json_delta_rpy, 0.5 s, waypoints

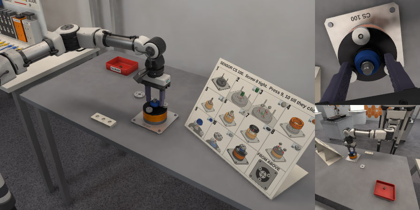R 672 -403 94, 0 0 -100, -1 100 0, 52. Base. Camera -76 -910 693, 69 46 -57, 55 -83 0

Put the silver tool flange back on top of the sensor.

{"arm": {"position": {"x": 32.0, "y": 47.5, "z": 28.2}, "rotation": {"roll": -0.1, "pitch": 0.0, "yaw": 0.0}, "grip": 0.60}, "base": {"forward": 0.2, "left": 0.0, "turn_left": 0.0}}
